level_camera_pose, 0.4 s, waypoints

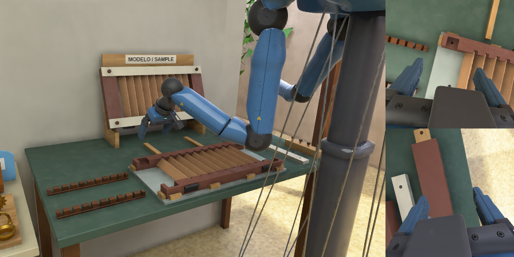R 410 449 1845, -24 88 41, 86 0 51, 82. L -129 376 1131, -32 85 42, 80 0 61, 94. Base. Camera 558, 2 30 96, 100 -5 0
R603612711476588541586500551082 L468594533468585542580500561094 B500500500

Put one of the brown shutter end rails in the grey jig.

B531501529
